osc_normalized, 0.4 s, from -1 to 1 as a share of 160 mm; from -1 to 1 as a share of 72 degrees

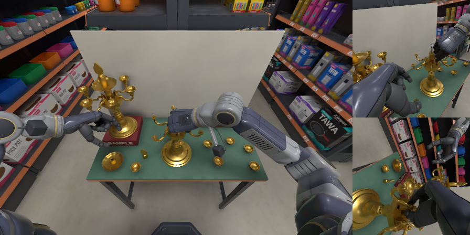R 449 -5 246, 52 7 -85, -13 99 0, 0, tips 15 36 124, 16 57 125, 7 45 64, -10 42 56, -22 41 51. L 386 212 292, -6 -52 -85, -90 40 -18, 32, tips 15 -14 124, 15 -79 125, 6 -43 74, -10 -40 66, -21 -39 59. Base. Head 0 47. Camera 113 1 674, 68 0 -73, 0 -100 0

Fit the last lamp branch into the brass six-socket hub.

[0.006, 0.001, -0.026, -0.002, 0.006, 0.018, 1.00, 0.000, 0.000, 0.000, 0.000, 0.000, 0.000, 0.000, 0.000, 0.000, 0.000, 0.000, 0.000, 0.000, 0.000, 0.000, 0.000, 0.000, 0.000, 0.000, 0.000, 0.000, 0.33, 0.000, 0.000, 0.000, 0.000, 0.000, 0.000, 0.000, 0.000, 0.000, 0.000, 0.000, 0.000, 0.000, 0.000, 0.000, 0.000, 0.000, 0.000, 0.000, 0.000]
